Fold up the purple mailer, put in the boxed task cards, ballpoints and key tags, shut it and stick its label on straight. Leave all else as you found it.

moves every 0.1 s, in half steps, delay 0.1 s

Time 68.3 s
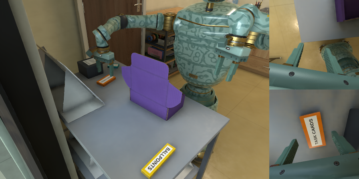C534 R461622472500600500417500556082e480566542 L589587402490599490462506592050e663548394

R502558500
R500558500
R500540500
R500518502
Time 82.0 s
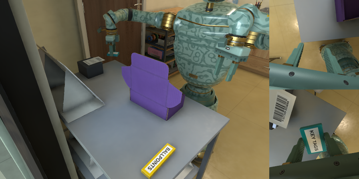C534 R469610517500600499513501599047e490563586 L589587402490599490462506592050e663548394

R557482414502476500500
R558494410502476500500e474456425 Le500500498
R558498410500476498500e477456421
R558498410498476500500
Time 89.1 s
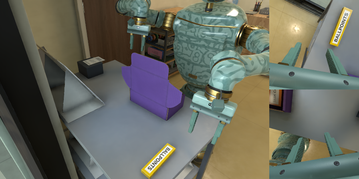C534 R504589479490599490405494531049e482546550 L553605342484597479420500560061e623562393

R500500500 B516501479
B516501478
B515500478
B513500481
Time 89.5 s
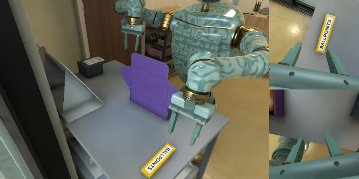C534 R497589482490599490408494538049e480547554 L536606342483597481424500565061e610562388

B510501486
B506501491
hold
hold
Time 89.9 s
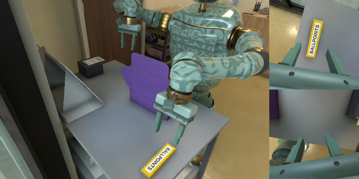C534 R492589483489599491409494541049e478547557 L527606342482597481427500568061e601562385

hold
hold
L496542503500500500497
L494582503500498500500
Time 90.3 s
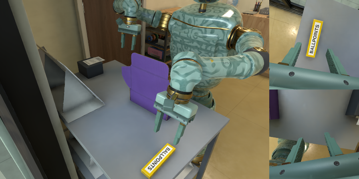C534 R493589484489599491409494541049e478546557 L527606342482597481427500568061e601562385

L496594503
L500584502
L502566502
L502546502
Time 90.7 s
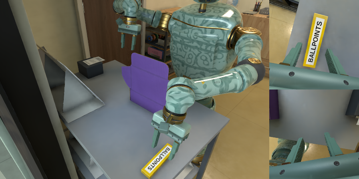C534 R493589484489599491409494541049e478546557 L526628342483597481426500567058e600574385

L500524502
hold
hold
L502498500500500500497
hold
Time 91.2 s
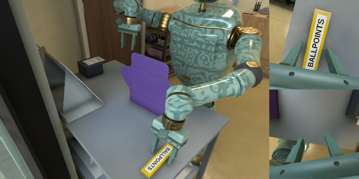C534 R493589484489599491409494541049e478546557 L526631343483597481426500568058e600575385

hold
L500498502500500500497
hold
L500498500500500500497
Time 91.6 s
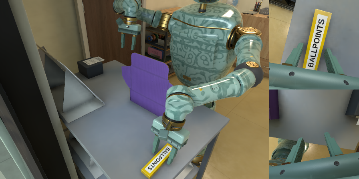C534 R493589484489599491409494541049e478546557 L526631343483597481426500568052e600575385

hold
L502498500500500500497
hold
L502498502498500500497
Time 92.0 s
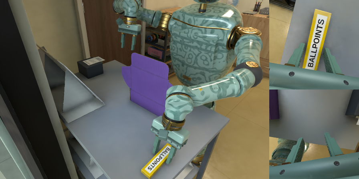C534 R493589484489599491409494541049e478546557 L526631343483597481426500568046e600575385

L500498502
L500498500500500500497
hold
L500498502500500500497
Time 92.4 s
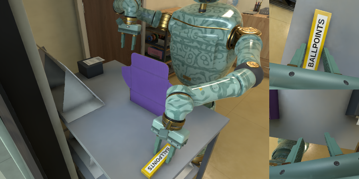C534 R493589484489599491409494541049e478546557 L526631342483597481426500568040e600575385

hold
L502498500500500500497
hold
hold
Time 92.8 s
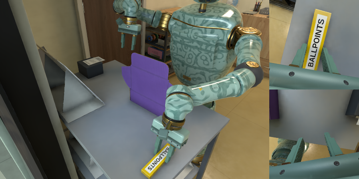C534 R493589484489599491409494541049e478546557 L526631343483597481426500568036e600575385

L500500502
L500500502500500500497
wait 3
L500466500
L500434500
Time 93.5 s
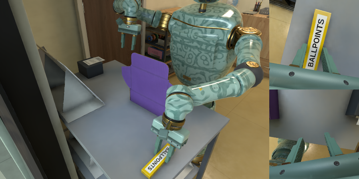C534 R493589484489599491409494541049e478546557 L526630343483597481426500568035e600575385

L500420502
L500422502e498456500
L500422500
L500428500
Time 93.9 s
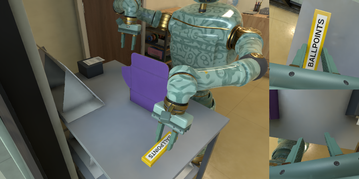C534 R493589484489599491409494541049e478546557 L526611343483597481426500568035e600565385

L500456500
L502484500
L502498500
hold
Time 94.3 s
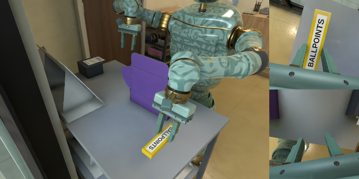C534 R493589483489599491409494541049e478546557 L526606343483597481426500568035e599562386

B499500501
B493501511
B484502527
B477502539
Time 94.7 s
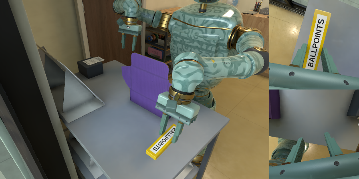C534 R495590482490599491408494539049e479546556 L532606342484597481425501566035e602562386

B477502539
B484502527
hold
hold
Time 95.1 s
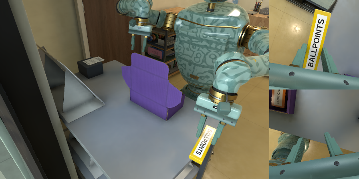C534 R507589475490599490405494530049e483546546 L557605340485597479419500558035e625562391

hold
hold
hold
hold
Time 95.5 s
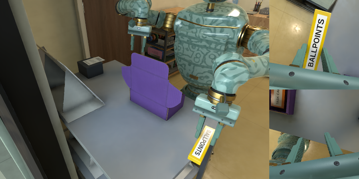C534 R506589475490599490405494530049e483546547 L556606339485597479419500558035e624562391

hold
hold
hold
L517496542500510500500
L532496584500522500500
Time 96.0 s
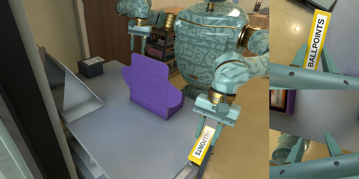C534 R506589475491599490405494530049e483546547 L556606339485597479419500558035e624562391

L542496599500526500500
L540498601502526500500
L536500602502526500500
L536498602502526500500
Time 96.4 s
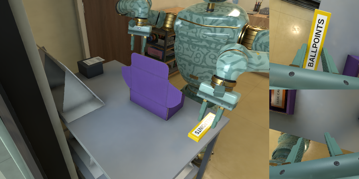C534 R506589475491599490405494530049e483546547 L564606359482596481430501572035e643563387

L535498602502526500500
L526498599502530500500
L504498586502538500500
L481498572502546500500
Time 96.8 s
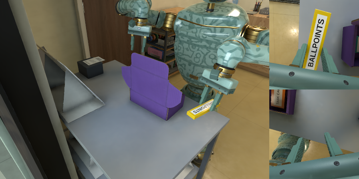C534 R506589475491599490405494530049e483546547 L571606383477596486450501587035e654563387

L461498563502550500500
L450498557502552500500
L444498554502552500500
L443498552500552500500
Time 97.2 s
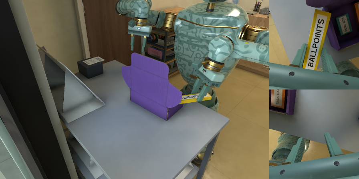C534 R506589475491599490405494530049e483546547 L563606395475597495482500598035e647565387

L443498552500552500500
L445498551500552502500
L445498551500552502500
L445498551500552502500
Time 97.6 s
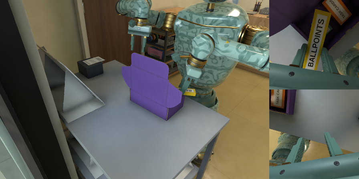C534 R506589475490599490405494530049e483546547 L550605406475597506522500597035e633567388

L447500549500552502500
L452502544500548502500
L461516537500536502500
L472530527498522500500
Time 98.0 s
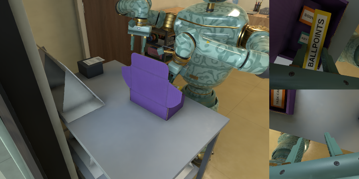C534 R506589475490599490405494530049e483546547 L538606417479597515558500581035e618569393

L486522514498510500500
hold
L502498502500500502500
L502498500
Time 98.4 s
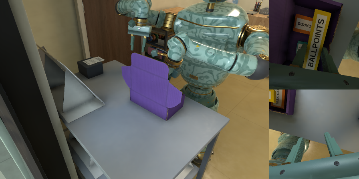C534 R506589475491599490405494530049e483546547 L535610420481597517567500575035e613573395

hold
hold
hold
L498530498
L493562495500502500500
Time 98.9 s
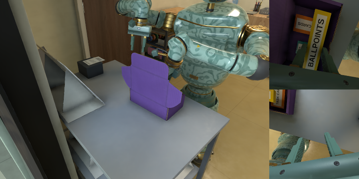C534 R506589475491599490405494530049e483546547 L534611420480597517567500575035e614575395

L495564497
L500548498
L502534500
L502524502
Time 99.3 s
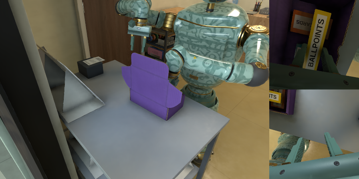C534 R506589475491599490405494530049e483546547 L534623419481597517567500574035e614581396

L500514502
L500504500
hold
L502498500500500500513
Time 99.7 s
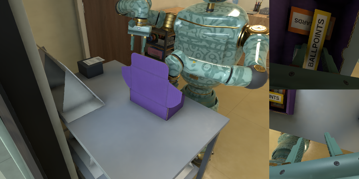C534 R506589475491599490405494530049e483546547 L534627419481597517567500574035e614583396

hold
hold
hold
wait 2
R494488477493480493500 L500456502
